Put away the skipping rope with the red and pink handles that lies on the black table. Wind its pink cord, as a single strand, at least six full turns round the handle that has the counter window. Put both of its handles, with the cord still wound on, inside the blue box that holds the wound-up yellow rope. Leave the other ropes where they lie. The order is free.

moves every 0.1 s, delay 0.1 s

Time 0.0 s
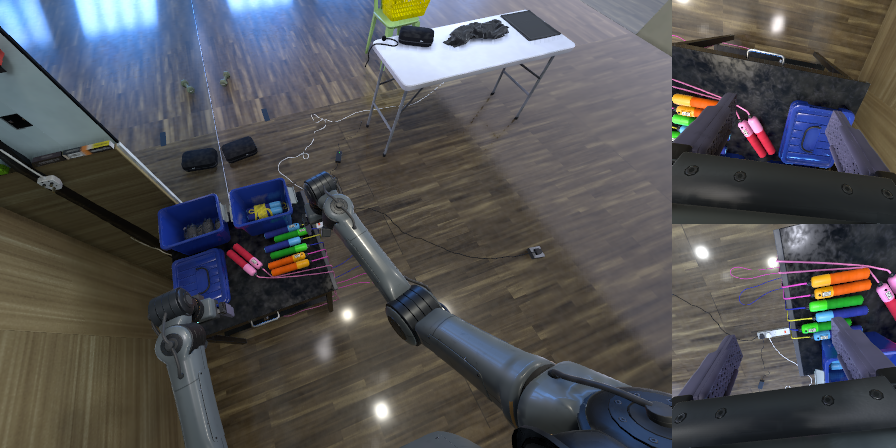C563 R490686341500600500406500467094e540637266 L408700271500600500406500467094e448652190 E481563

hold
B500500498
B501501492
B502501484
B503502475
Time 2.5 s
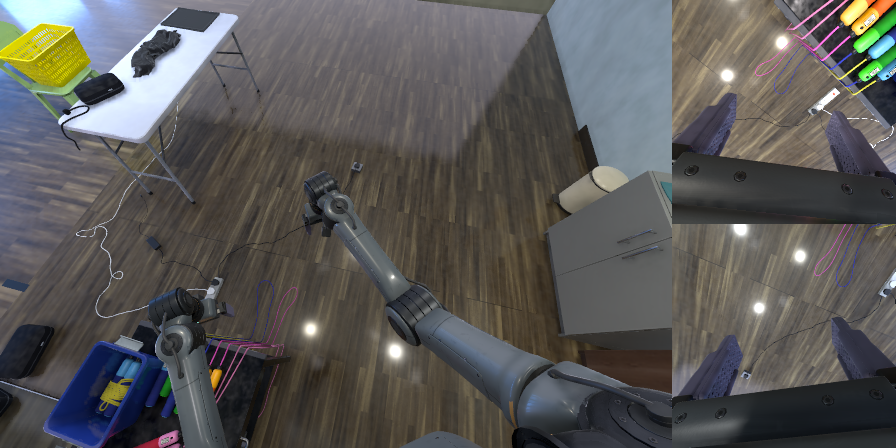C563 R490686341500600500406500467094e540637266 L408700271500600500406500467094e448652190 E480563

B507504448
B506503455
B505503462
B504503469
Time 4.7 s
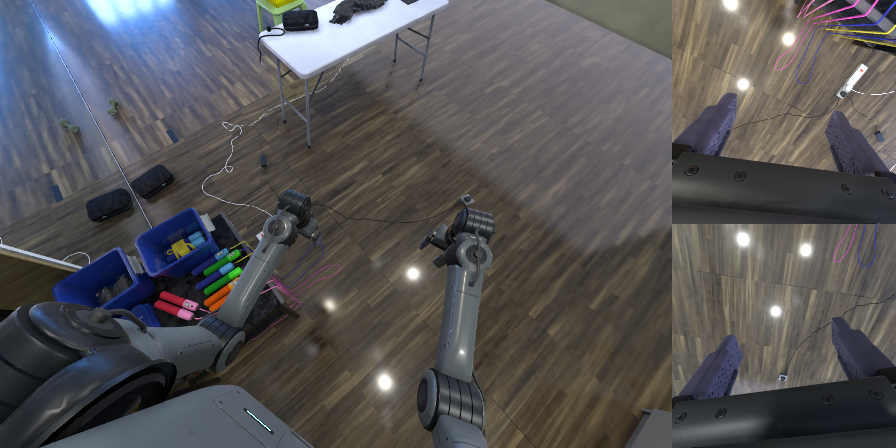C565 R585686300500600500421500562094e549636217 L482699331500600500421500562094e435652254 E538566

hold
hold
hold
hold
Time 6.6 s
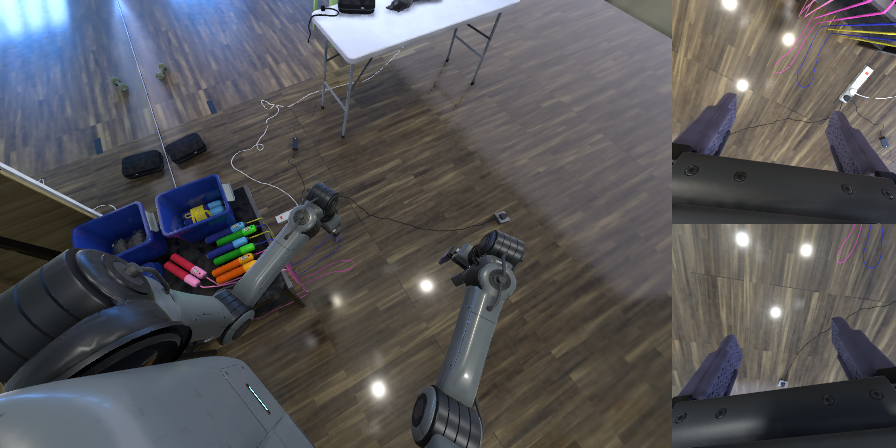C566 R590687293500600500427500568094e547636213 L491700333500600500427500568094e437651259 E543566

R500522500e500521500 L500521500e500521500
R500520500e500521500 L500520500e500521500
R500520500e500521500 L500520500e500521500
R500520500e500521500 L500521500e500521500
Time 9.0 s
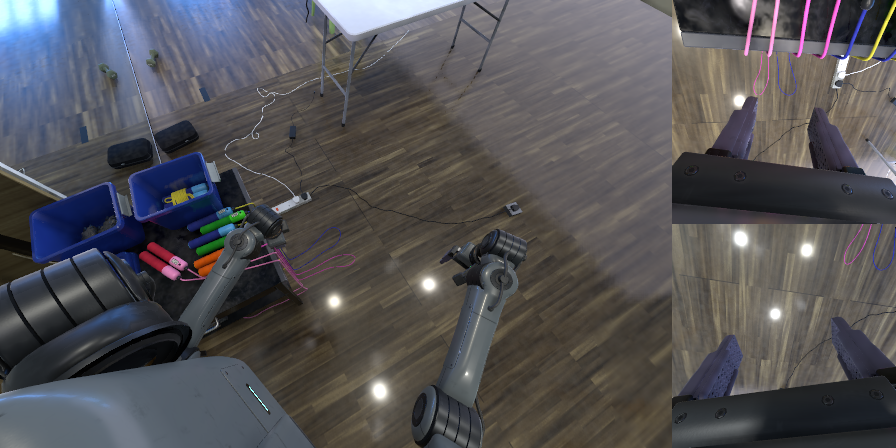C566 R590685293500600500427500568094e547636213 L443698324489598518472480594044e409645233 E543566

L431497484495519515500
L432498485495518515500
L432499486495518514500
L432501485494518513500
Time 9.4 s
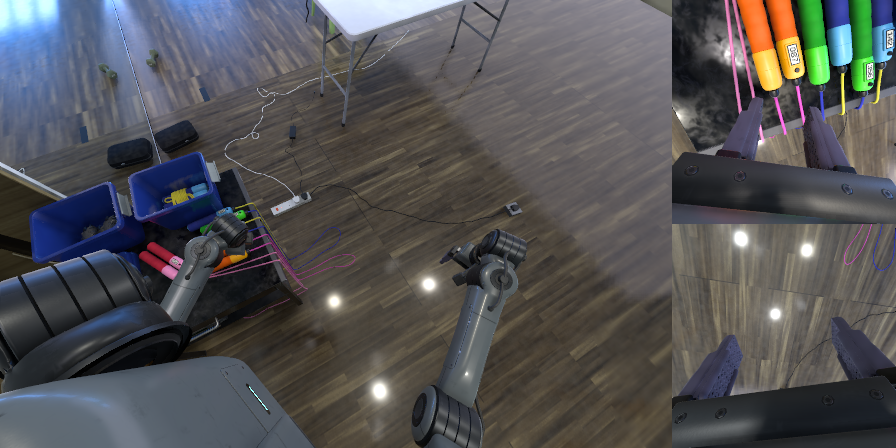C566 R590685293500600500427500568094e547636213 L412697317473595517504484599044e400638224 E543566

L435503484493517511500
L436503485494516509500
L437504485496516506500
L437504484496515504500
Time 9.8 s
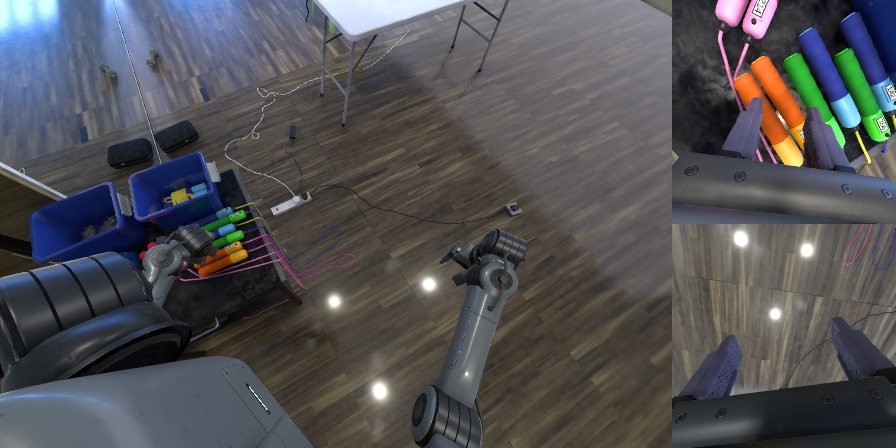C566 R590685293500600500427500568094e547636213 L384699311464592517531494595044e393630216 E543566

L439504485495515500500e495492493
L446504486494514496500e496499503
L468502491496509496500e496500505
L489500497
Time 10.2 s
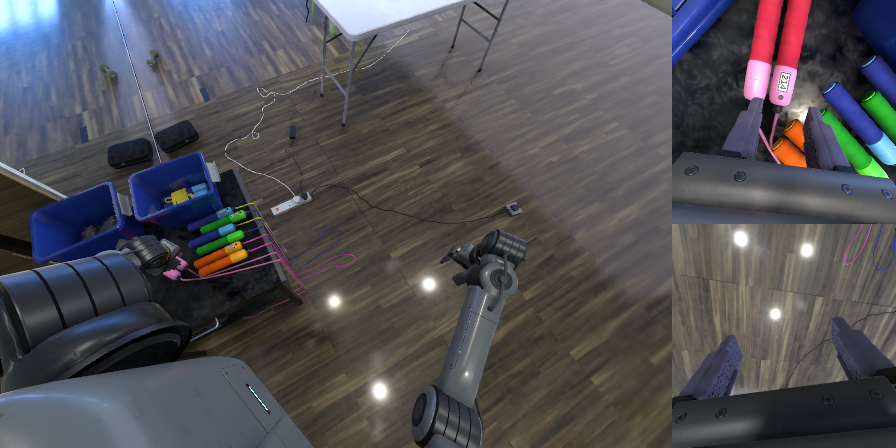C566 R590685293500600500427500568094e547636213 L362700305470594517548500588044e390628215 E543566

hold
hold
L500500500
hold
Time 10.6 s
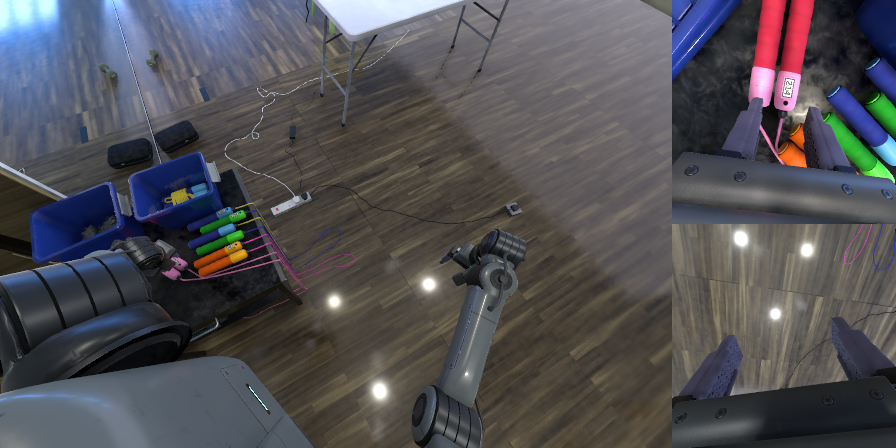C566 R590685293500600500427500568094e547636213 L362700305470594517549500587044e390628215 E543566

L501506501
L502515503
L502521505
L502522505
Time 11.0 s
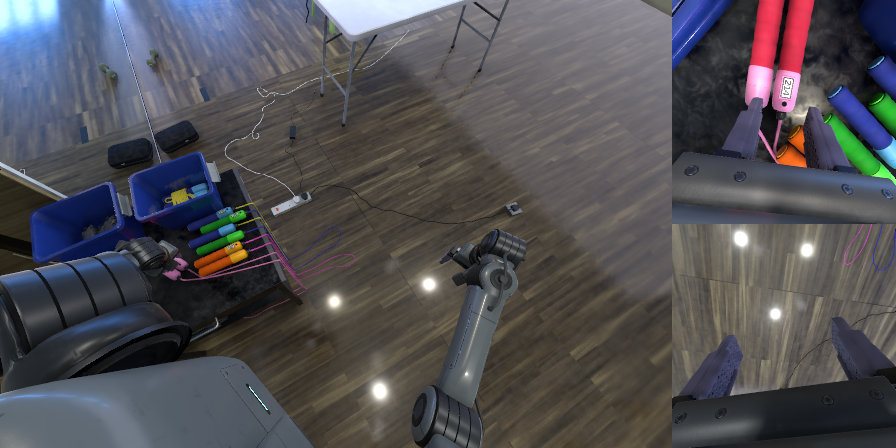C566 R590685293500600500427500568094e547636213 L363706306470594516548500587044e389628216 E543566

L502522504
L502522504
L499518505
L495512506
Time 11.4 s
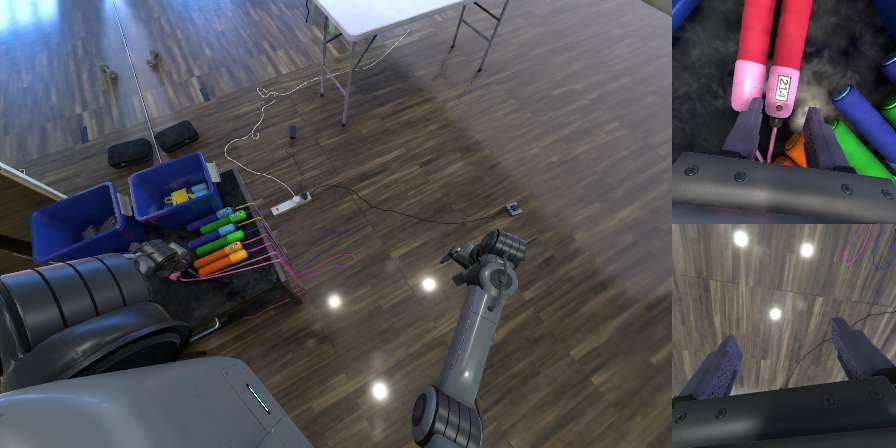C566 R590685293500600500427500568094e547636213 L363715308470594516548500588044e386628219 E543566

L492508506
L491508505
L492509503
L493511501
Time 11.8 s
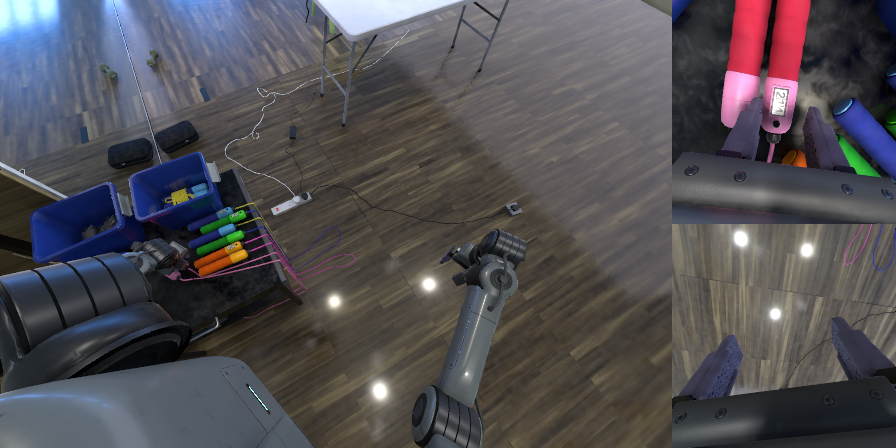C566 R590685293500600500427500568094e547636213 L359719310470594517548500588044e385628223 E543566

L495512499e500502504
L497511498e501502502
L499509498
hold
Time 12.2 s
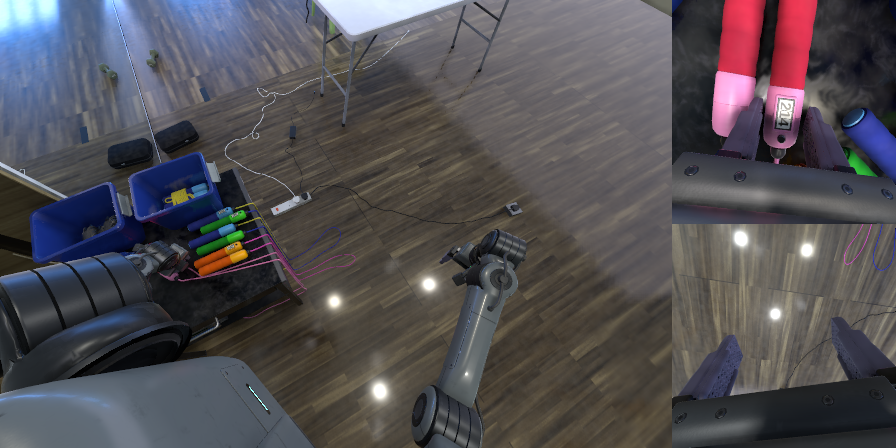C566 R590685293500600500427500568094e547636213 L358723310470594516548500587044e384629224 E543566

hold
L499501500500500500476
hold
hold
hold
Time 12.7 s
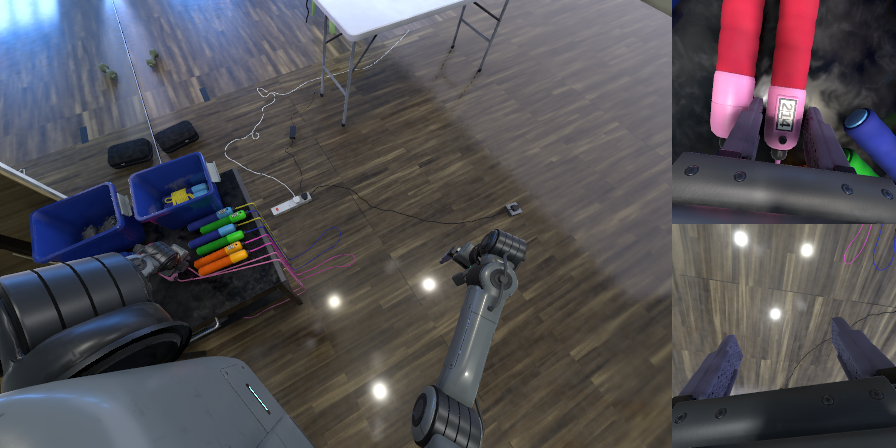C566 R590685293500600500427500568094e547636213 L358723310470594516548500587043e384629224 E543566

hold
hold
hold
hold
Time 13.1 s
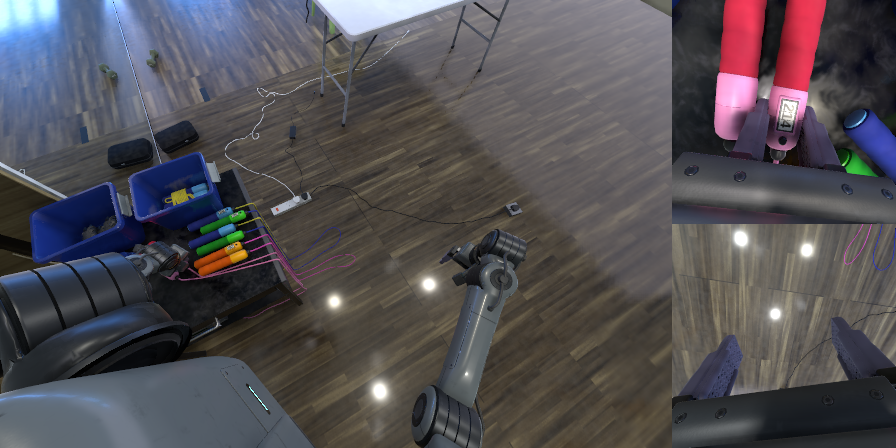C566 R590685293500600500427500568094e547636213 L358723310470594517548500587032e384629224 E543566

hold
hold
hold
hold
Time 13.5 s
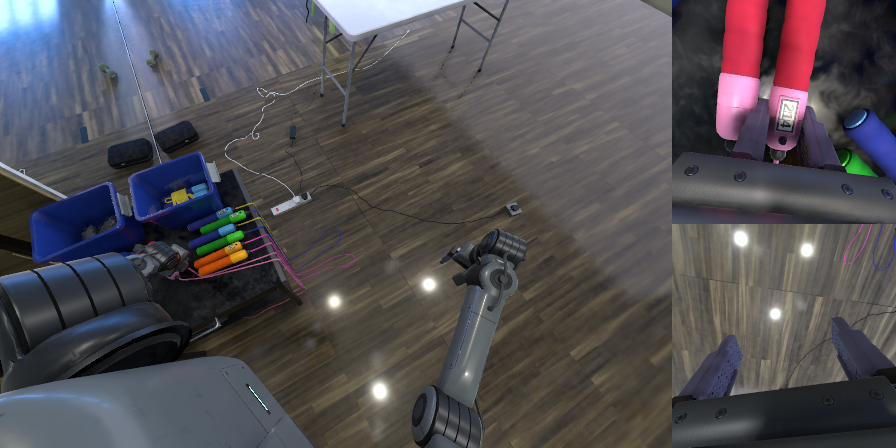C566 R590685293500600500427500568094e547636213 L358723310470594517548500587032e384629224 E543566

hold
hold
L501500492500505500500
L501499485500510500500
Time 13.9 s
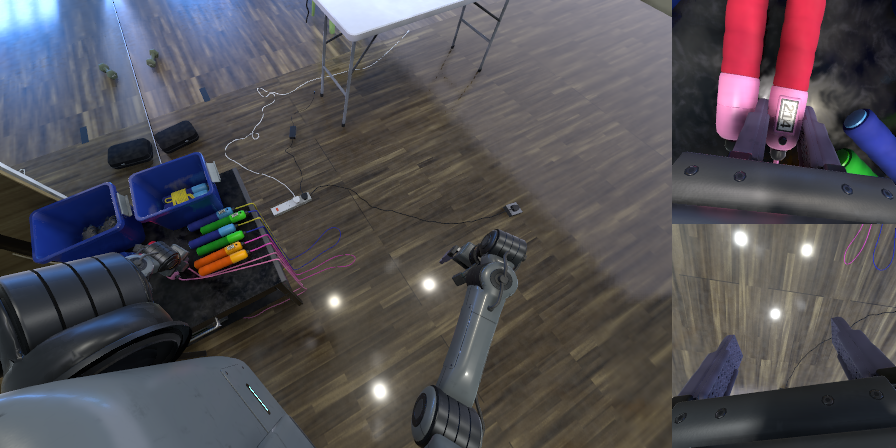C566 R590685293500600500427500568094e547636213 L358723309471594517551500586032e384628223 E543566

L502497481500511501500
L503496481500509500500
L507496481500507500500
L510496479500506500500e504488479
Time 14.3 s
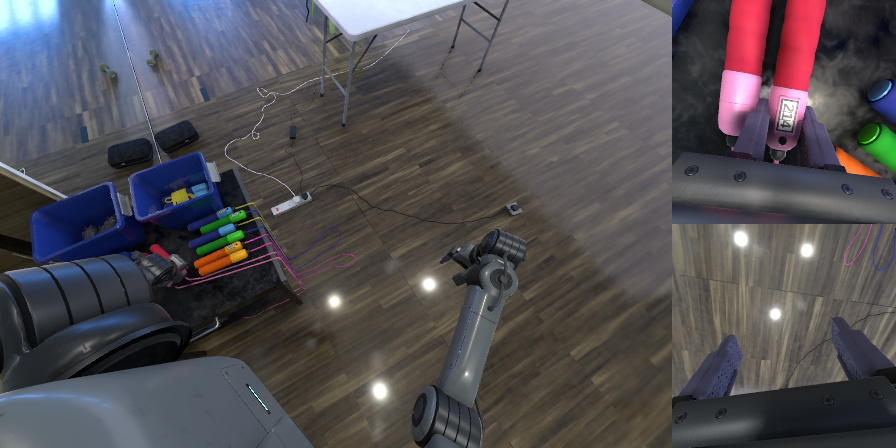C566 R590685293500600500427500568094e547636213 L360722301473594521563500578032e382621215 E543566

L513496477500505500500e512492476
L515494479499504500500e518497477
L519489486494500503500e515501486
L522482494491496507500e508505497
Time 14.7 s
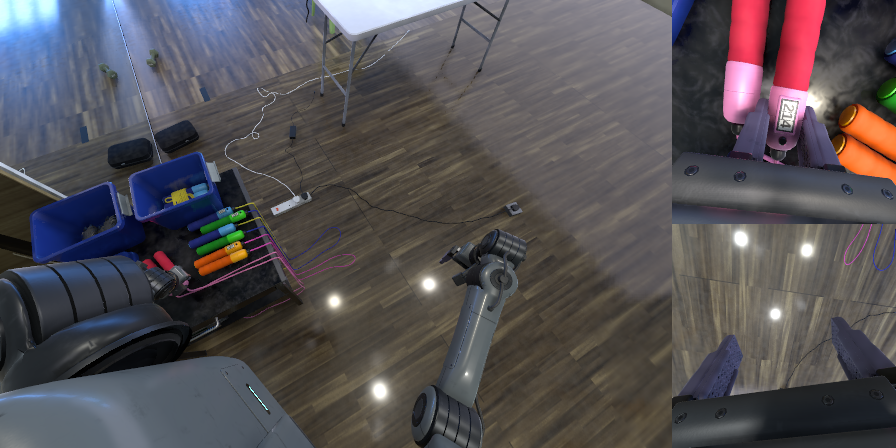C566 R590685292500600500427500568094e547636213 L367719292473594519566504575032e388619207 E543566

L526474500490495509500
L529471500490495509500
L532476500492497507500
L537483501494498504500
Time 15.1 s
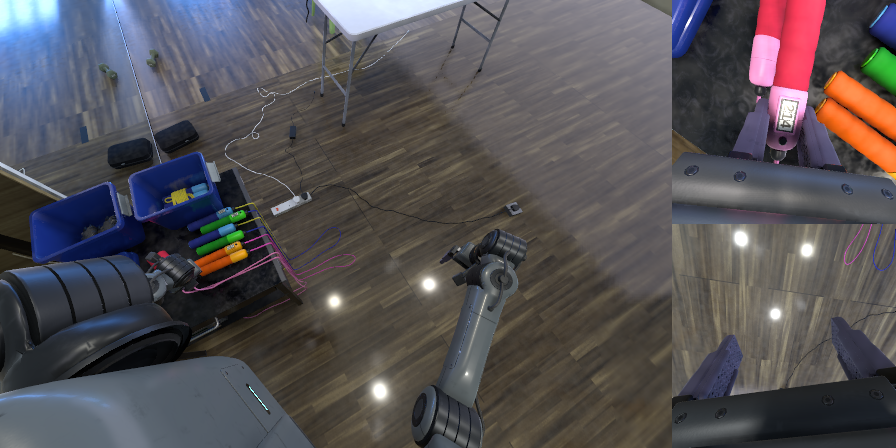C566 R590685293500600500427500568094e547636213 L379708291460592504560522577032e388621208 E543566

L540488502497499500500
L542491504500499498500
L544493507503498496500
L545493512504497495500
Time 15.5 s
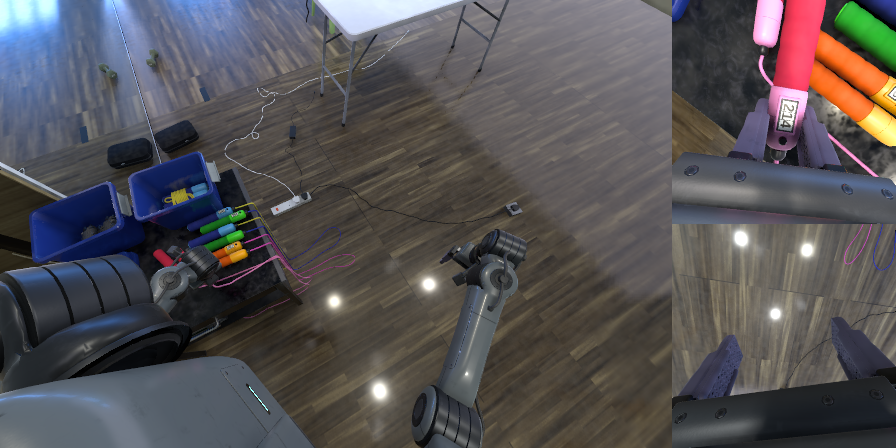C566 R590685293500600500427500568094e547636213 L397703293462592503559521578032e387624212 E543566

L546494515504497493500
L547495517505496493500
L548495519505496492500
L546494521505496492500
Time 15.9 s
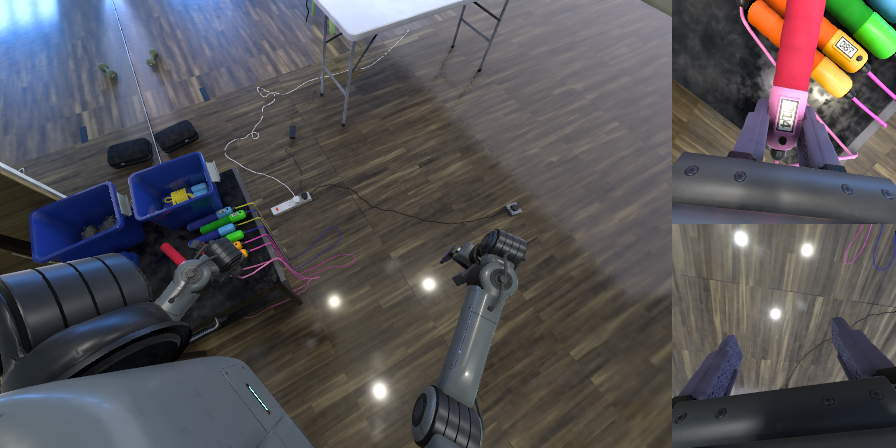C566 R590685293500600500427500568094e547636213 L418700301472596508556510583032e392631218 E543566

L548494520506495491500
L548493521506495490500
L546493521505495490500
L547494521505495490500
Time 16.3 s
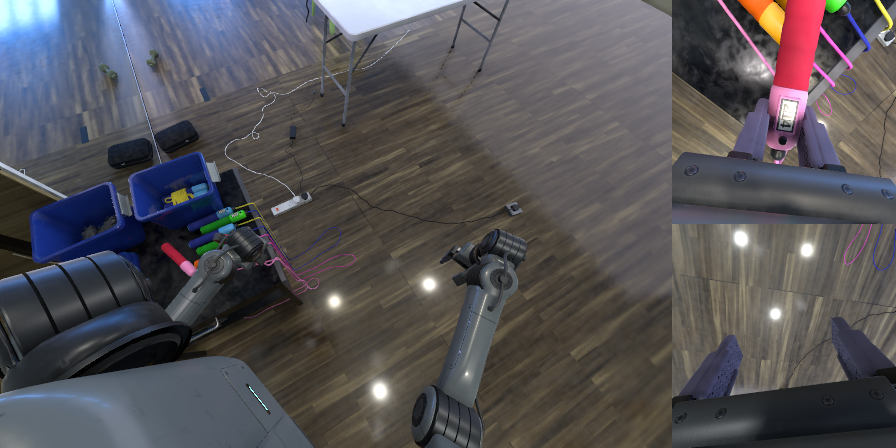C566 R590685293500600500427500568094e547636213 L439698310485598514549495587032e400639225 E543566

L545496523505495491500
L544498524503495491500
L544501525502495491500
L545503525501494492500
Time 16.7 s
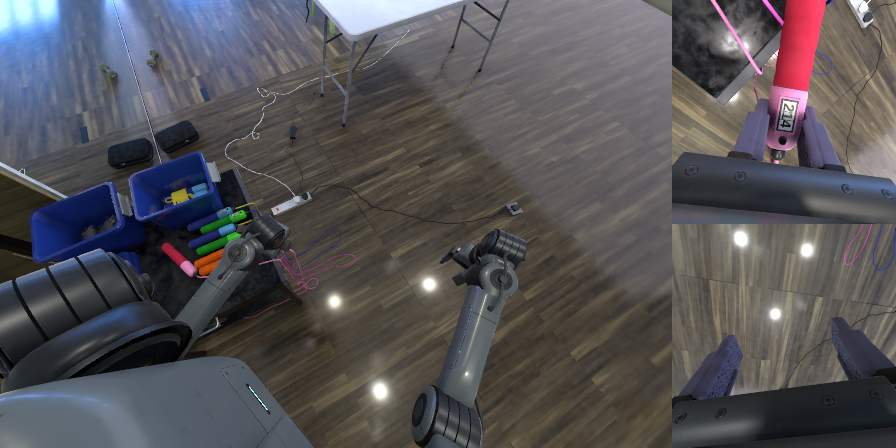C566 R590685293500600500427500568094e547636213 L459697320497598518541485590032e411646235 E543566

L544505526500494493500
L543507528499494494500
L543508527497494495500
L542508526496494496500
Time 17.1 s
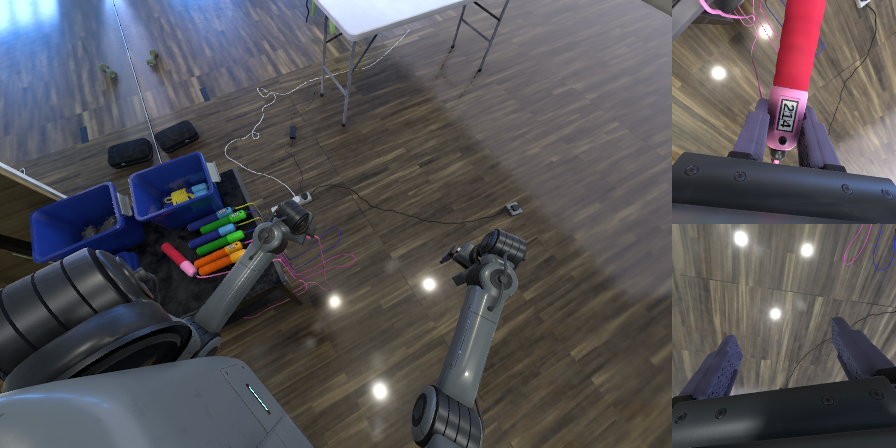C566 R590685293500600500427500568094e547636213 L478700332504599516531484594032e425651248 E543566

L539507525496494496500
L534505522496495497500
L521503512497497498500
hold
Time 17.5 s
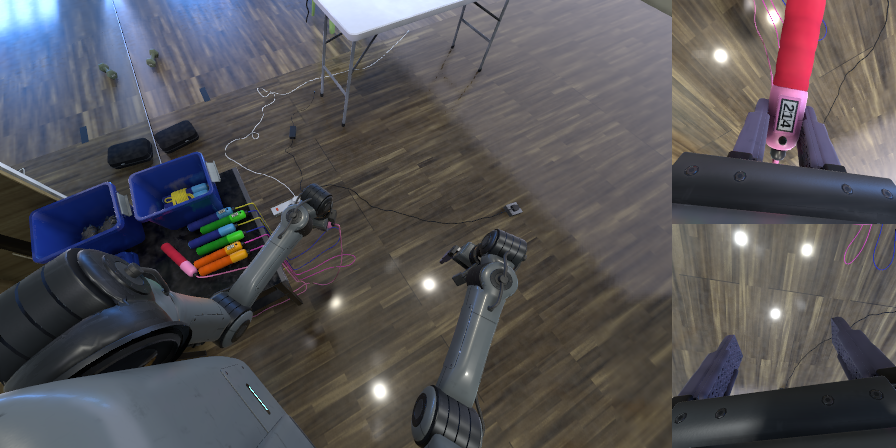C566 R591685293500600500427500568094e547636213 L492702341508599510523488597032e438651259 E543566

hold
hold
L500499501
hold
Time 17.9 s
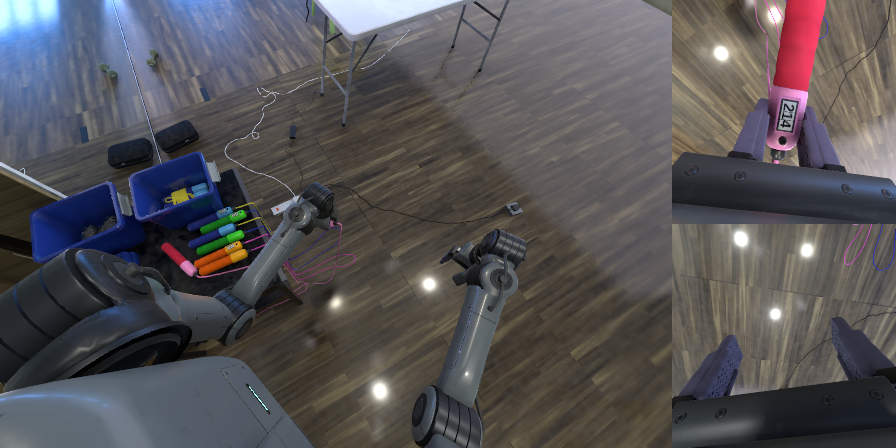C566 R590685293500600500427500568094e547636213 L492703340508599510523488597032e438651259 E543566

hold
hold
hold
hold
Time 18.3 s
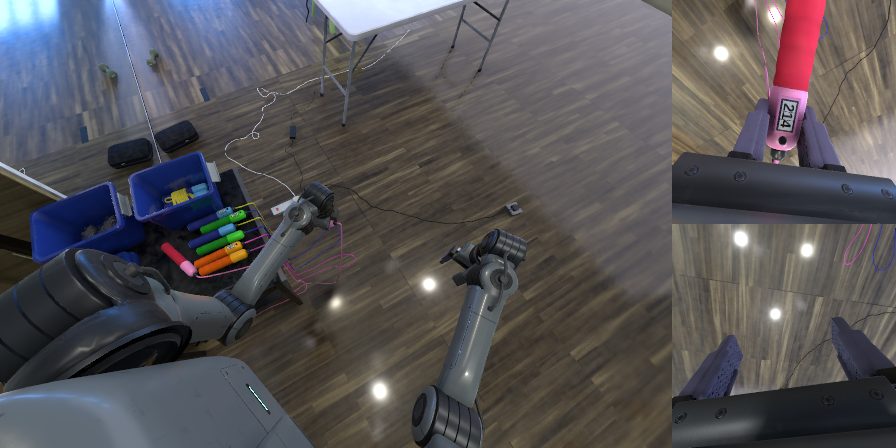C566 R590685293500600500427500568094e547636213 L492703340508599510523488597032e438651259 E543566

hold
hold
hold
hold
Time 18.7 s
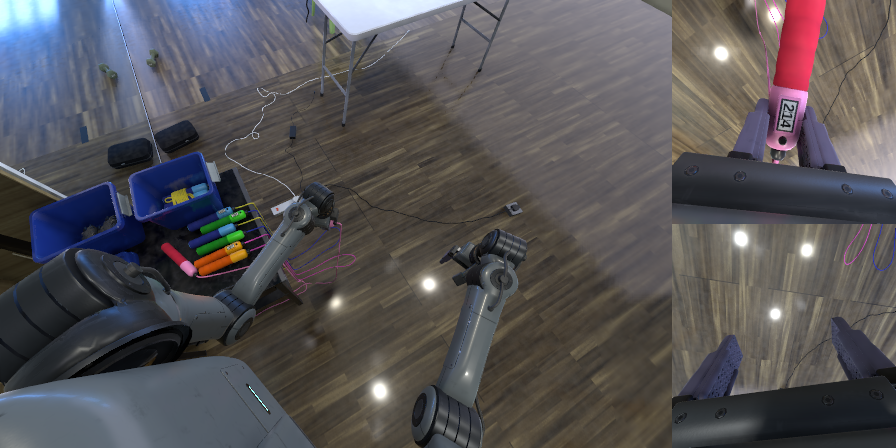C566 R590685293500600500427500568094e547636213 L492703340508599510523488597032e438651259 E543566

hold
hold
hold
hold
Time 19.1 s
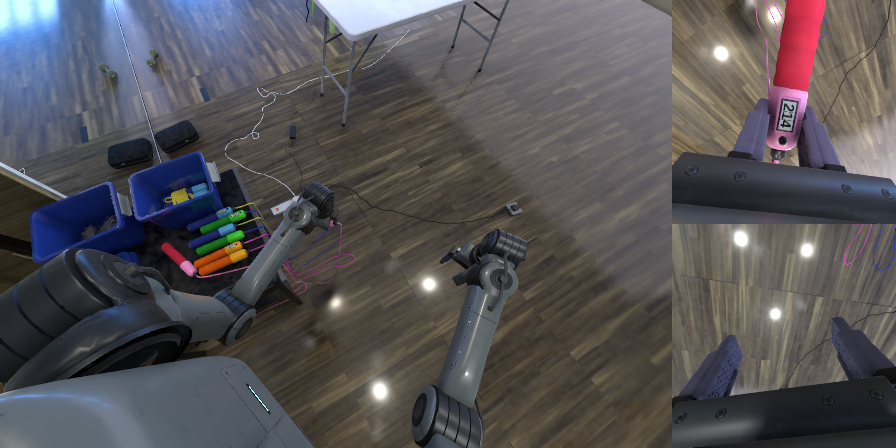C566 R590685293500600500427500568094e547636213 L492703340508599510523488597032e438651259 E543566

L513495503509482490500
L525489506517465478500
L527484507521467470500e487498460
L523480511525477468500
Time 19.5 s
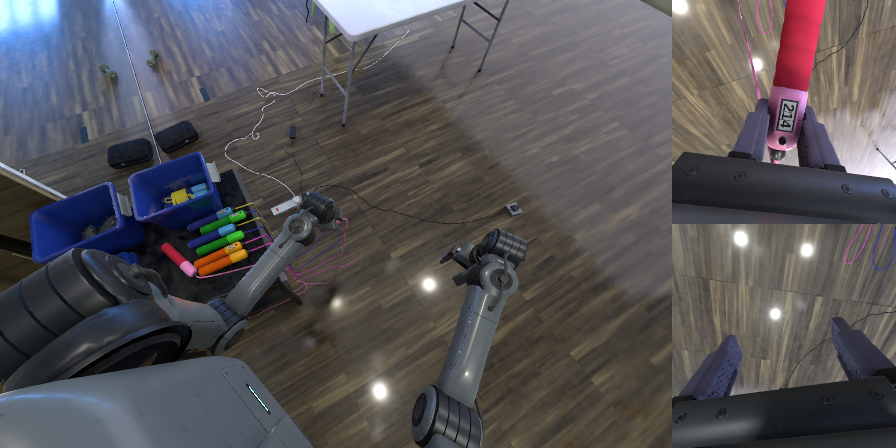C566 R590685293500600500427500568094e547636213 L500699343526590536482468593032e433651250 E543566

L516478513530488470500
L509477513534497473500
L505476510534503473500
L503475506533507472500
